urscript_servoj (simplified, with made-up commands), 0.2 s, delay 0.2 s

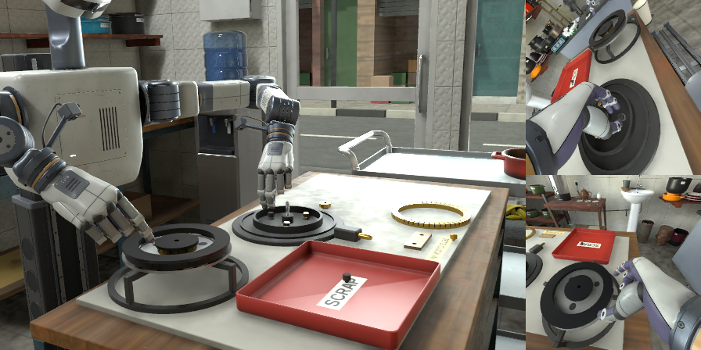R joints 100 72 -101 127 75 -39 72, 488 -158 133, -4 58 -82, 100 7 0, 54, tips 15 -1 125, 15 94 125, 7 44 74, -10 40 67, -21 39 59. L joints 91 88 -96 129 101 -51 -25, 396 276 63, 0 0 -100, -51 86 0, 20, tips 15 -30 124, 23 -64 126, 6 -64 125, -10 -41 66, -21 -39 59. Torso joints 644. Base. Camera 1190 -592 406, -67 71 -23, 73 68 -3
right: servoj([1.7453, 1.2483, -1.7700, 2.2206, 1.3040, -0.6891, 1.2558])
right: rq_move(111)
right: set_thumb([0.015, -0.001, 0.125])
right: set_index([0.015, 0.094, 0.125])
right: set_middle([0.007, 0.044, 0.074])
right: set_ring([-0.010, 0.040, 0.067])
right: set_little([-0.021, 0.039, 0.059])
left: servoj([1.5857, 1.5442, -1.6810, 2.2428, 1.7688, -0.8924, -0.4367])
left: rq_move(202)
left: set_thumb([0.015, -0.030, 0.124])
left: set_index([0.023, -0.064, 0.126])
left: set_middle([0.006, -0.064, 0.125])
left: set_ring([-0.010, -0.041, 0.066])
left: set_little([-0.021, -0.039, 0.059])
set_torso([0.644])
set_base([0.000, 0.000, 0.0000])

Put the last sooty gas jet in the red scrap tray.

right: rq_move(109)
right: set_index([0.015, 0.095, 0.126])
right: set_ring([-0.010, 0.041, 0.066])
left: servoj([1.5434, 1.5229, -1.7063, 2.2191, 1.7473, -0.8507, -0.4660])
left: set_thumb([0.015, -0.029, 0.124])
left: set_middle([0.006, -0.065, 0.125])
